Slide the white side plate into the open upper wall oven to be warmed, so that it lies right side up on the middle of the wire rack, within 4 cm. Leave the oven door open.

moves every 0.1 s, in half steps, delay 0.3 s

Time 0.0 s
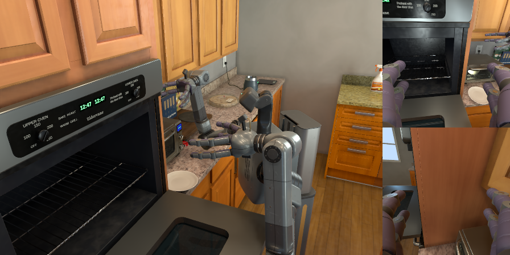C524 R468615599437516424423490563151t522413676i522587676m478587676r478413676e519709664 L511614476418516555556501583151t522588676i522412676m478412676r478588676e562704406

hold
R500498500 L500498500
R500492500e500492500 L500492500e500492500
R500484500e500484500 L500484500e500484500
R500476500e500476498 L502476500e500476502
R502468500e500470498 L502470500e500470502
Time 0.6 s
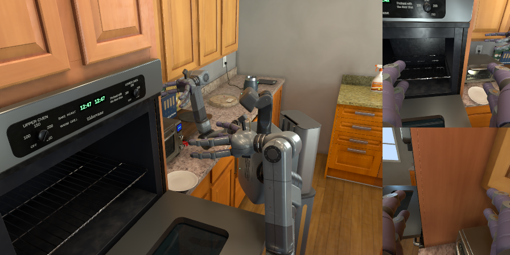C524 R468615599437516424423491563151t522413676i522587676m478587676r478413676e519708664 L511613476418516555556501583151t522588676i522412676m478412676r478588676e562703406

R502462500e500462500 L500462500e498464500
R500456500e500456502 L500456500e500456498
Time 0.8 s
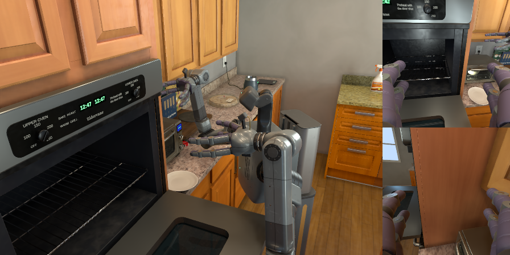C524 R468612599437516424423491563151t522413676i522587676m478587676r478413676e519705664 L511610476418516555556501583151t522588676i522412676m478412676r478588676e562700406

R500450500e499450504 L500450500e503448493
R500450500e499450506 L500450500e503448493
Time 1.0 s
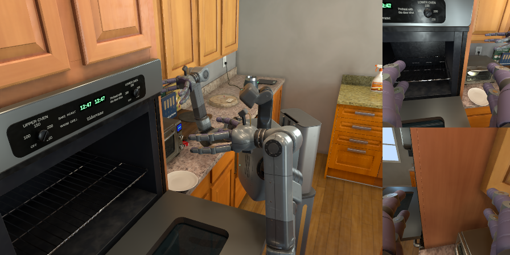C524 R468608599437516424423490563151t522413676i522587676m478587676r478413676e519701664 L511607476418516555556501583151t522588676i522412676m478412676r478588676e562696406

R500456500e501456504 L500456500e502456498
R500462500e500462500 L500460500e500462502
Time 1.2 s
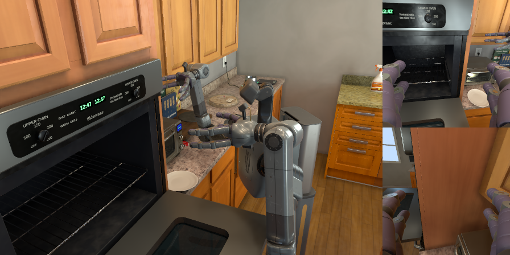C524 R468602599437516424423491563151t522413676i522587676m478587676r478413676e519695665 L511600476418516555556501583151t522588676i522412676m478412676r478588676e562690405

R500462500e500462498 L500462500e498462502
R500460500e500460500 L500460500e500460500
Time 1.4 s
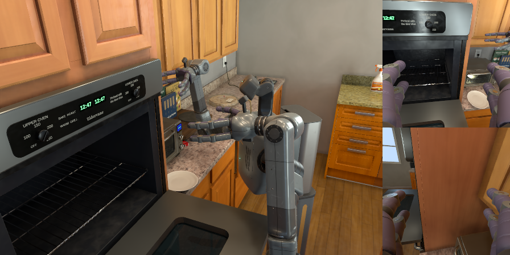C524 R468598599437516424423490563151t522413676i522587676m478587676r478413676e519690665 L511596476418516555556501583151t522588676i522412676m478412676r478588676e562685404

R500462500e500462500 L500462500e500462500
R500464500e500464498 L502464500e498464502
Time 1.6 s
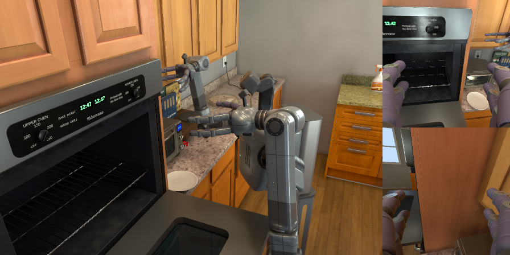C524 R468593599437516424423490563151t522413676i522587676m478587676r478413676e519686665 L511592476418516555556501583151t522588676i522412676m478412676r478588676e562681404

R500464500e500464498 L502464500e498466502
R500462500e500464498 L500462500e500464502
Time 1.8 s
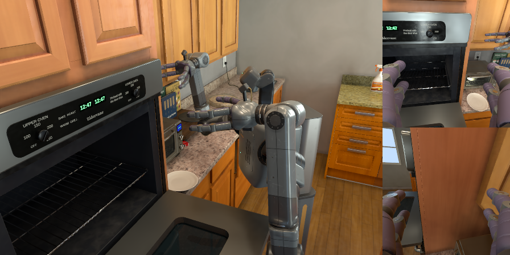C524 R468588599437516424423490563151t522413676i522587676m478587676r478413676e519682665 L511587476418516555556501583151t522588676i522412676m478412676r478588676e562676404

R500460500e500460500 L500460500e500460500
R502460500e500460500 L500460500e500460500
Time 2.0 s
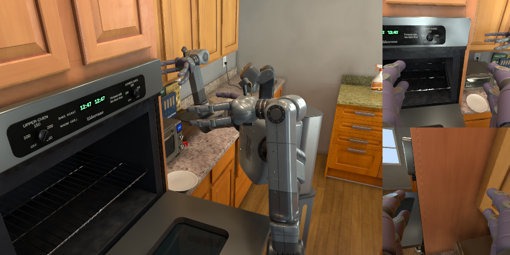C524 R468584599437516424423490563151t522413676i522587676m478587676r478413676e519677665 L511582476418516555556501583151t522588676i522412676m478412676r478588676e562672405

R502460500e500462500 L500462500e500462500
R500462500e500462500 L500462500e500462500
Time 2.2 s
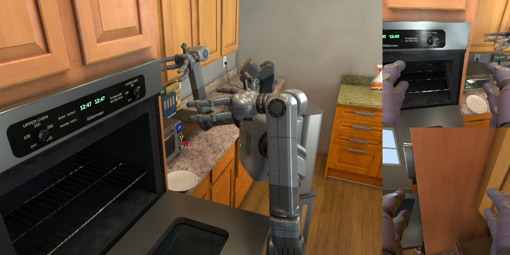C524 R468580599437516424423491563151t522413676i522587676m478587676r478413676e519673665 L511579476418516555556501583151t522588676i522412676m478412676r478588676e562668405

R500462500e500464500 L500462500e500462500
R500462500e500464498 L500462500e500464502
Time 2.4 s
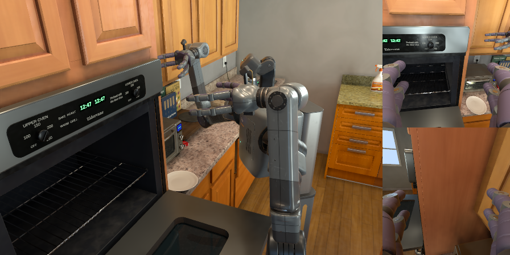C524 R468576599437516424423490563151t522413676i522587676m478587676r478413676e519669665 L511575476418516555556501583151t522588676i522412676m478412676r478588676e562663405

R500460500e500460498 L500460500e498460502
R500458500e500458500 L500458500e498458500
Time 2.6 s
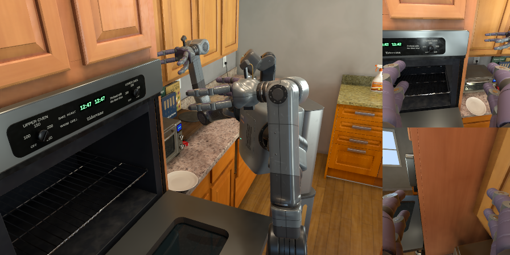C524 R468572599437516424423490563151t522413676i522587676m478587676r478413676e519664665 L511571476418516555556501583151t522588676i522412676m478412676r478588676e562659404

R500456500e500458502 L500456500e500456498
R500460500e500462500 L500460500e500460500
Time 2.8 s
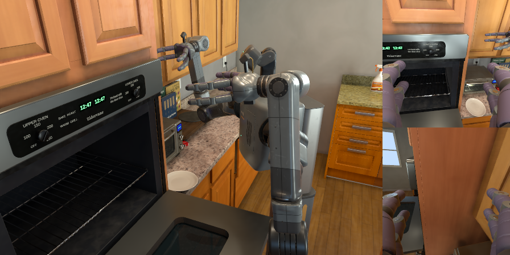C524 R468567599437516424423491563151t522413676i522587676m478587676r478413676e519660665 L511566476418516555556501583151t522588676i522412676m478412676r478588676e562655405

R500462500e500462500 L502462500e500462500
R500464500e500466498 L500464500e500466502
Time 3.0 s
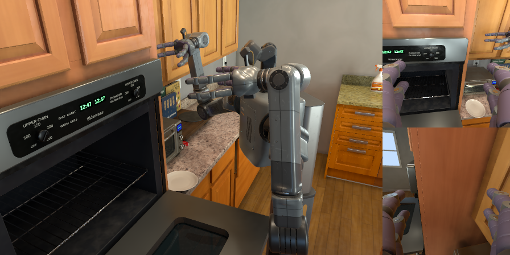C524 R468563599437516424423490563151t522413676i522587676m478587676r478413676e519655665 L511561476418516555556501583151t522588676i522412676m478412676r478588676e562650404

R500462500e500462498 L500460500e500462502
R500460500e500460500 L500458500e500460500
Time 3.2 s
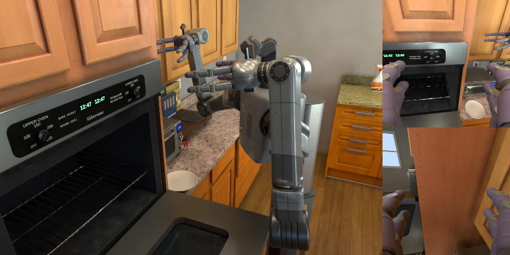C524 R468557599437516424423490563151t522413676i522587676m478587676r478413676e519651665 L511556476418516555556501583151t522588676i522412676m478412676r478588676e562646404

R502458500e500460502 L500460500e500460500
R502458500e500460502 L500460500e500460500
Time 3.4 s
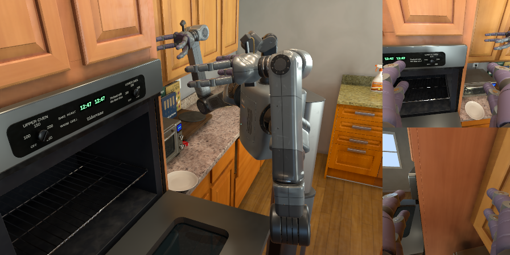C524 R468554599437516424423491563151t522413676i522587676m478587676r478413676e519647665 L511553476418516555556501583151t522588676i522412676m478412676r478588676e562641405

R500460500e500460500 L502460500e500462500
R500462500e500462500 L502460500e500462500
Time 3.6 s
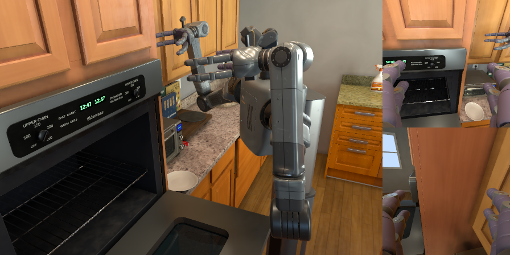C524 R468548599437516424423491563151t522413676i522587676m478587676r478413676e519642665 L511547476418516555556501583151t522588676i522412676m478412676r478588676e562637405

R500464500e500464498 L500464500e498464502
R500468500e501470494 L500470500e497472507
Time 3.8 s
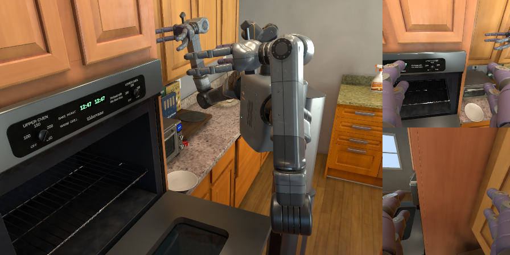C524 R468545599437516424423490563151t522413676i522587676m478587676r478413676e519638665 L511544476418516555556501583151t522588676i522412676m478412676r478588676e562632404

R500476500e501478492 L500476500e497480509
R500484500e501486496 L500484500e499486504
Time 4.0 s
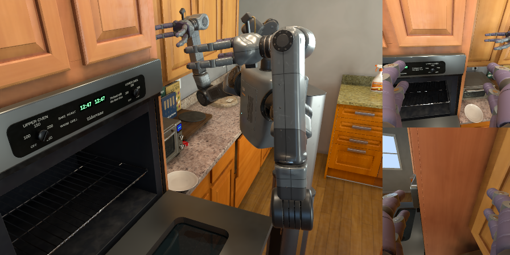C524 R468541599437516424423490563151t522413676i522587676m478587676r478413676e519633665 L511539476418516555556501583151t522588676i522412676m478412676r478588676e562628405

L500492500
hold
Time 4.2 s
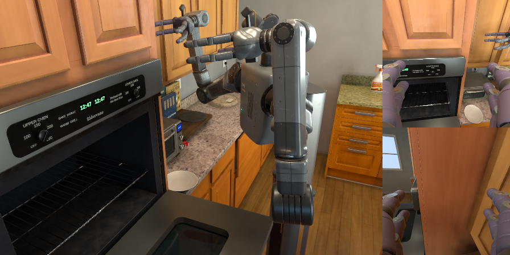C524 R468537599437516424423490563151t522413676i522587676m478587676r478413676e519631664 L511536476418516555556501583151t522588676i522412676m478412676r478588676e562626406

hold
hold
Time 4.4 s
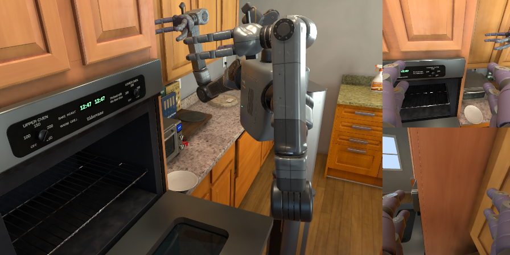C524 R468536599437516424423490563151t522413676i522587676m478587676r478413676e519630664 L511535476418516555556501583151t522588676i522412676m478412676r478588676e562625406

L490516503501502494500t500494500i500506500m500506500r500494500
L479536509502504488500t500488500i500512500m500512500r500488500
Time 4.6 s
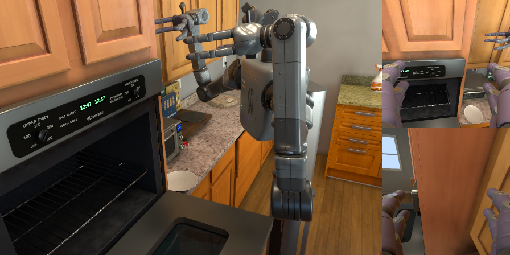C524 R468536599437516424423490563151t522413676i522587676m478587676r478413676e519630664 L511535476418516555556501583151t522588676i522412676m478412676r478588676e562625406

L468554513503506481500t500489500i500512500m500512500r500488500
L460568518505508477500t500491500i500511500m500511500r500489500
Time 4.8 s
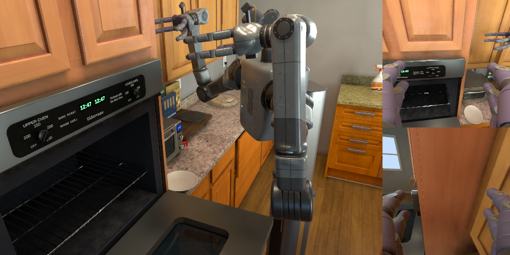C524 R468536599437516424423490563151t522413676i522587676m478587676r478413676e519630664 L510538476419518556557499582148t522584676i522416676m478416676r478584676e562626406

L455578525506508473500t500494500i500511500m500511500r500489500
L454584531506510471500t500495500i500511500m500511500r500489500
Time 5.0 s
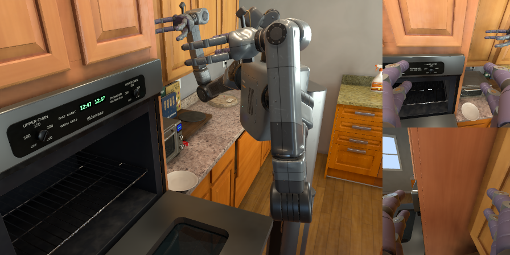C524 R468536599437516424423490563151t522413676i522587676m478587676r478413676e519630664 L507542477421522558558495581134t522577676i522424676m478424676r478576676e562629408

L457586537507510469500t500495500i500511500m500511500r500489500
L458586541510510470500t500493500i500511500m500511500r500489500
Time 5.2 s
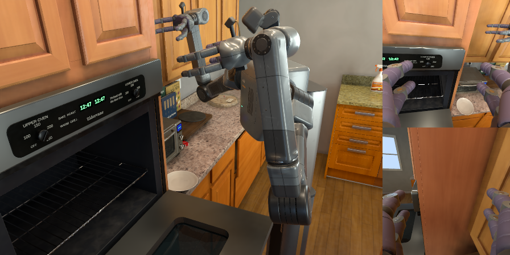C524 R468536599437516424423491563151t522413676i522587676m478587676r478413676e519630664 L501554481427530562560485578120t522571676i522432676m478432676r478568676e563634410

L461586547512510472500t500492500i500511500m500511500r500489500
L463584552512508472500t500491500i500512500m500512500r500488500
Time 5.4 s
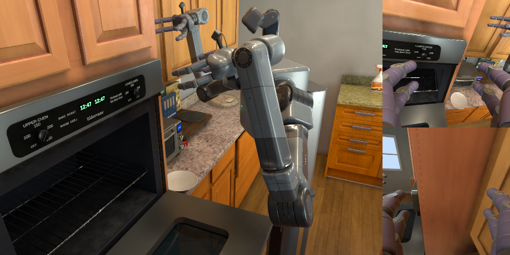C524 R468536599437516424423490563151t522413676i522587676m478587676r478413676e519630664 L498561485432535565561478576113t522569676i522437676m478437676r478563676e565638412

L466582556512506472500t500491500i500512500m500512500r500488500
L471580559514506474500t500491500i500512500m500512500r500488500e512530526
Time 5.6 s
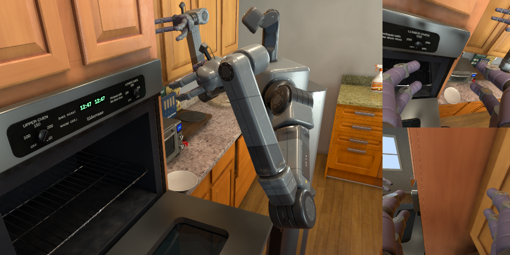C524 R468536599437516424423490563151t522413676i522587676m478587676r478413676e519630664 L492574491441539570561465571098t522563676i522445676m478445676r478555676e567642415

L474578565516506475500t500491500i500512500m500512500r500488500
L478578568517504477500t500491500i500512500m500512500r500488500
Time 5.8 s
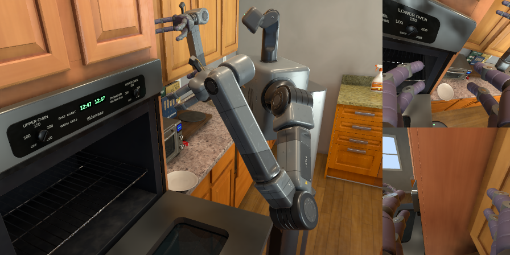C524 R468536599437516424423490563151t522413676i522587676m478587676r478413676e519630664 L489581496445542573559457569088t522558676i522451676m478451676r478549676e569644417

L482578569517502479500t500489500i500512500m500512500r500488500
L485576571517502479500t500488500i500511500m500511500r500489500
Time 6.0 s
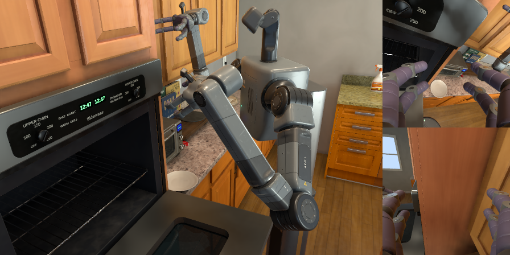C524 R468536599437516424423490563151t522413676i522587676m478587676r478413676e519630664 L486592506453542578555445563072t522551676i522460676m478460676r478540676e571648421

L489574573517500481500t500488500i500506500m500506500r500494500
L493574574517496481500t500487500i500504500m500504500r500496500e533536542
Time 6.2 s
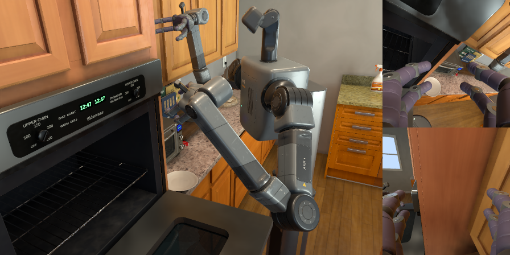C524 R468536599437516424423490563151t522413676i522587676m478587676r478413676e519630664 L484601514457540581551437559058t522544676i522467676m478467676r478533676e573652424

L499576575518494483500t500497499i500505499m500505499r500495499e540536547
L501576575518494483500t500490497i500518495m500518495r500482495e547532545
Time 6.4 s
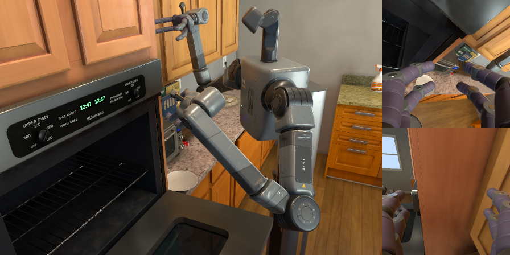C524 R468536599437516424423490563151t522413676i522587676m478587676r478413676e519630664 L483609522460538583545429554046t522536676i522471676m478471676r478529676e576655428

L505576572516492485500t500497499i500503499m500502499r500498499e553526544
L509578571516490485500t500490498i500509497m500509497r500491497e562522545
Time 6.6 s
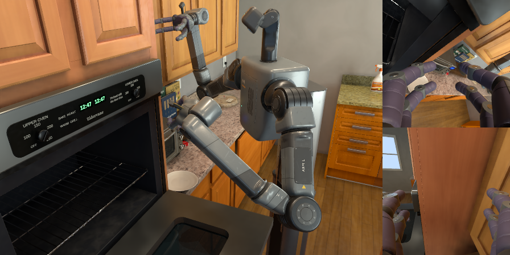C524 R468536599437516424423490563151t522413676i522587676m478587676r478413676e519630664 L483615529460536584541424551040t522532676i522473676m478473676r478527676e580660433

L513580569516488485500t500500501i500490502m500491502r500510502e568518546
L514582567514484486500m500492502r500508502e572512546
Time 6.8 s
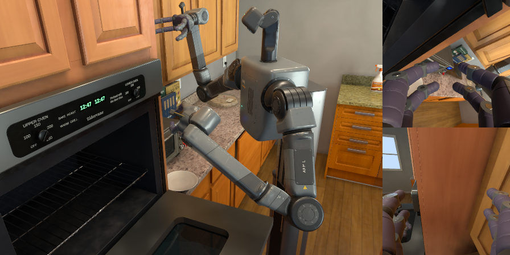C524 R468536599437516424423491563151t522413676i522587676m478587676r478413676e519630664 L484626539460532586533418546028t522527675i522481674m478480674r478520674e586663438

L518586562512482486500t500503502e576506545
L521586559512482486500e578500547
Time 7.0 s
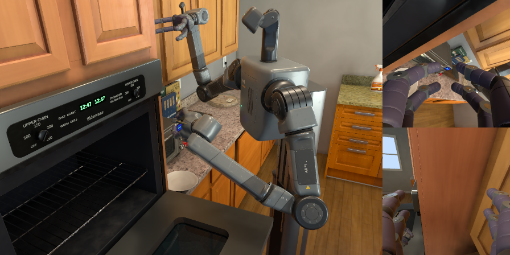C524 R468536599437516424423490563151t522413676i522587676m478587676r478413676e519630664 L485635547458529586526413543028t522525675i522478674m478479674r478522674e593665443

L525588555510482486500e578494547
L526592551508480487500e576488545
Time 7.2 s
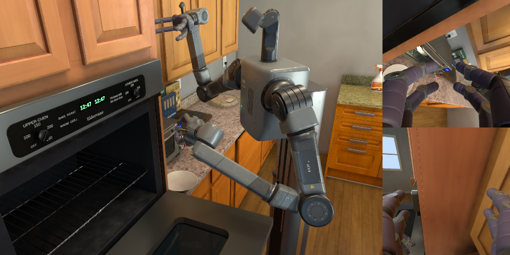C524 R468536599437516424423491563151t522413676i522587676m478587676r478413676e519630664 L487645554453528584518410540035t522527676i522473675m478473676r478527676e601666448

L527594544508478487500e574484545
L528596540506478485500e570480546
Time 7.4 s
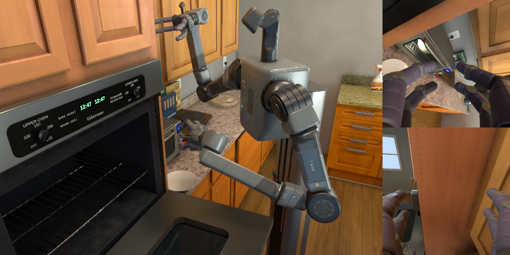C524 R468536599437516424423491563151t522413676i522587676m478587676r478413676e519630664 L490654560449527582511408537036t522527676i522472675m478473676r478527676e610665454

L532596536506478485500e564478545
L531598530504478485500
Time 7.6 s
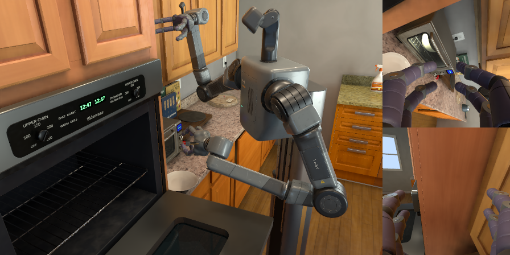C524 R468536599437516424423490563151t522413676i522587676m478587676r478413676e519630664 L493665565444528578503406535036t522527676i522472675m478473676r478527676e618663458

L532600523502478486500
L534598521500476484500
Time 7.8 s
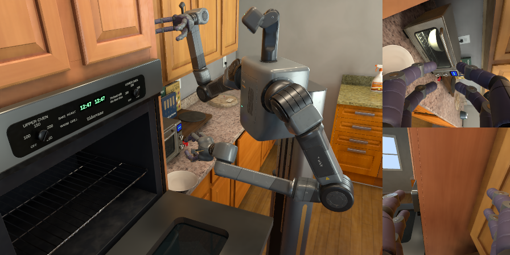C524 R468536599437516424423490563151t522413676i522587676m478587676r478413676e519630664 L496676569439529574494406533036t522527676i522472675m478473676r478527676e625661463

L533600515500476484500
L532600511500478484500
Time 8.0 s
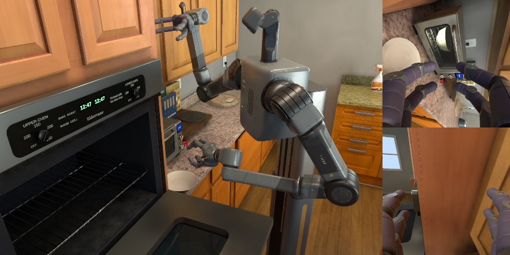C524 R468536599437516424423491563151t522413676i522587676m478587676r478413676e519630664 L499687571435532568486406531036t522527676i522472675m478473676r478527676e630659467

L531602505498478484500
L531600501496480484500
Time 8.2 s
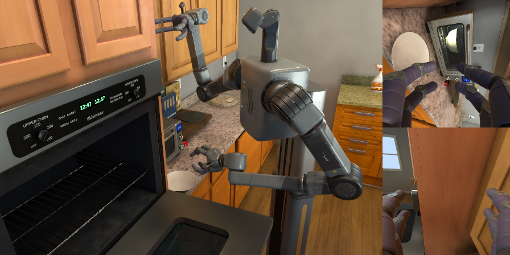C524 R468536599437516424423490563151t522413676i522587676m478587676r478413676e519630664 L502696572432535564480407530036t522527676i522472675m478473676r478527676e635656473

L528590498496482484500
L524576496496484486500
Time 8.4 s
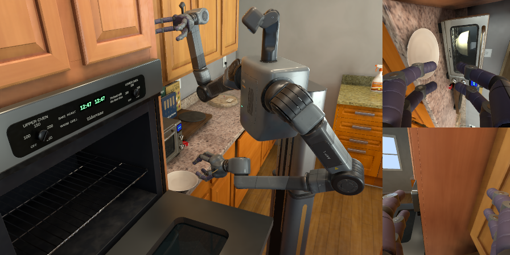C524 R468536599437516424423490563151t522413676i522587676m478587676r478413676e519630664 L506710573428541556470409528036t522527676i522472675m478473676r478527676e638655477

L518558497497488490500
L512540496497492494500
